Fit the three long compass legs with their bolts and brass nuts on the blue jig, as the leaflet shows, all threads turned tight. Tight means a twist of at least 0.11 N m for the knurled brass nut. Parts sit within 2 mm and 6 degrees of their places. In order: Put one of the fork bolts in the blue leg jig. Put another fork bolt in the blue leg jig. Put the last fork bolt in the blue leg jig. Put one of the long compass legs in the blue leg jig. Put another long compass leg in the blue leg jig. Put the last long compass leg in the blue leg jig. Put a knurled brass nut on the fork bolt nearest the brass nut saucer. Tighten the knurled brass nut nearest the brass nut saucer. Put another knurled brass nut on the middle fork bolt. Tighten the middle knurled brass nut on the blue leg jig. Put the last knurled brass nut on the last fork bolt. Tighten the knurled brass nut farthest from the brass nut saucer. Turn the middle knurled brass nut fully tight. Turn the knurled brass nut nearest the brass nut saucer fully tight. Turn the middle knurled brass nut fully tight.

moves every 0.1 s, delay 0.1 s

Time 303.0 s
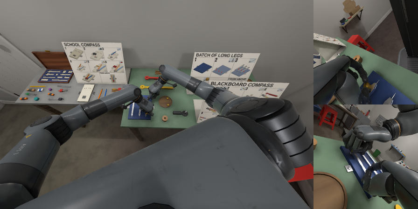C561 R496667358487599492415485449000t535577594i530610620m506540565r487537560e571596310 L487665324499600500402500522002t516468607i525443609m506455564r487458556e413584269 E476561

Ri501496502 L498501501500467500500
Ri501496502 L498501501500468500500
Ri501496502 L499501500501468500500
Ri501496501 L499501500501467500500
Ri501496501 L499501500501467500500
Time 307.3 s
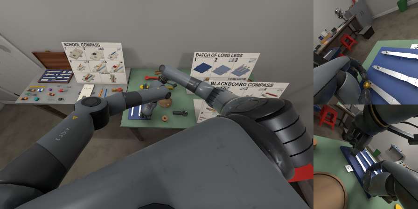C561 R496667358487599492415485449000t535577594i530610621m506540565r487537560e571596310 L486666322500600500558500582009t517471607i526436609m506456575r487459567e450576285 E476561

Ri501496501 L500500500
Ri501496501
Ri501496502 Li500501499
Ri501495502 Lt500496500i499505499
Ri501495502
Ri501496502 Li499505500
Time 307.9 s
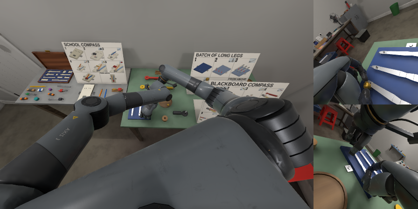C561 R496667358487599492415485449000t535577594i530610621m506540565r487537560e571596310 L486666322500600500559500581005t517469607i525439609m506456575r487459567e450576285 E476561

Ri501496502 Lt500498500i499504500
Ri501496502 Lt500502500i500501500
Ri501496501 Lt501499498i500502498m500500498r500500498
Ri501497501 Lt501496497i500504497m500500497r500500497
Ri501497501 Lt501494497i500505497m500500497
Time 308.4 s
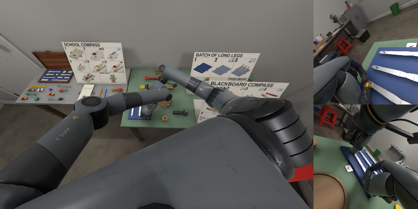C561 R496667358487599492415485449000t535577594i530610621m506540565r487537560e571596310 L486666322500600500559500581003t517468606i525442608m506456573r487459565e450576285 E476561

Ri501496501 L500500501500495500500t501495499i500505498m500500497r500500497
Ri501496501 L501500501500487500500m500500497r500500497
Ri501496501 L501500501500478500500m500500497r500500497
Ri501496501 L501501501500470500500t501495499i500506498m500500497r500500497
Ri501496501 L501501501500466500500m500500497
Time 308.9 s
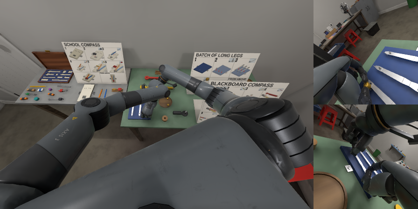C561 R496667358487599492415485449000t535577594i530610620m506540565r487537560e571596310 L487665322500600500538500592002t517467607i525442608m506456569r487459561e450577284 E476561

Ri501496501 L501501502500465500500t501494498i499507497m500500497r500499497
Ri501495502 L500501502500464500500m500500497e481504498
Ri501495502 L500501502500464500500m500500497r500499498
Ri501495502 L500501502500465500500m500499498r500499499
Ri501496502 L500501502500465499500e469505492
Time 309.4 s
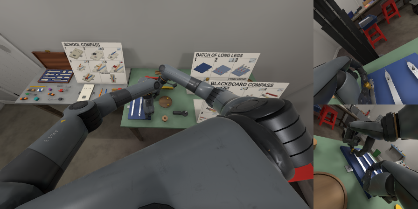C561 R496667358487599492415485449000t535577594i530610620m506540565r487537560e571596310 L487665323499600500467500594002t516467607i525442609m506456564r487458557e438580282 E476561

Ri501496502 L500501502500464499500
Ri501496502 L499501502500464500500
Ri501496502 L499501502500465500500
Ri501496501 L499501502500465499500e467505482
Ri501496501 L499501502501465499500
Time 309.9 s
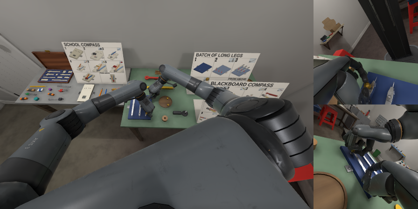C561 R496667358487599492415485449000t535577594i530610621m506540565r487537560e571596310 L487665324500600500415500553002t516468607i525442609m506455564r486458557e421583274 E476561

Ri501497501 L499501501501465500500
Ri501496501 L499501501500464500500
Ri501496501 L498501501500464500500
Ri501496501 L498502501501465500500
Ri501496502 L498502500501465500500
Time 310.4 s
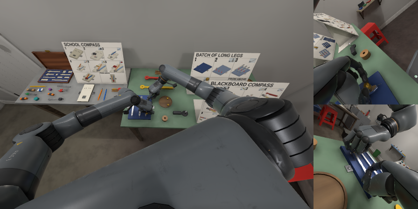C561 R496667358487599492415485449000t535577594i530610620m506540565r487537560e571596310 L486665324499600500401499489002t516468607i525443609m506455564r486458557e407586262 E476561

Ri501496502 L498501500500465500500
Ri501496502 L499501500500465500500
Ri501496501 L499501499501464500500
Ri501496501 L499502499501464500500
Ri501496501 L499502499501468501500
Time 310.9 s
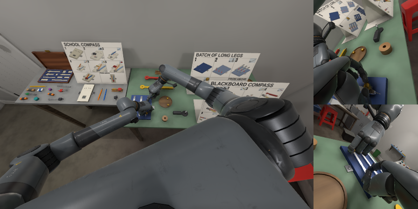C561 R496667358487599492415485449000t535577594i530610621m506540565r487537560e571596310 L486665324501600499428500431002t516468607i525443609m506455564r486458557e407599245 E476561

Ri501496501 L499502499501475501500
Ri501496501 L500502499500484501500
Ri501496502 L500502499500493501500
Ri501496502
Ri501496502
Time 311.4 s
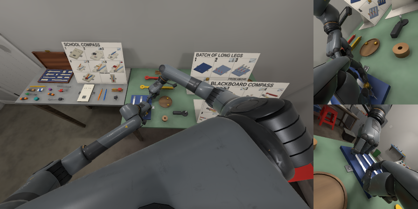C561 R496667358487599492415485449000t535577594i530610621m506540565r487537560e571596310 L485665324501600500448501414002t515468607i525443609m506455564r486458557e413606237 E476561

Ri501496502 Lt503494498
Ri501496502 Lt502497499i500503498
Ri501496501 Lt500501500i500500501
Ri501497501 Li500499500
Ri501497501 Lt500502500i500498500
Ri501496501 Lt500502500i500497500
Ri501496501 L500500501t500504501i500496500
Ri501496501 Lt500503500
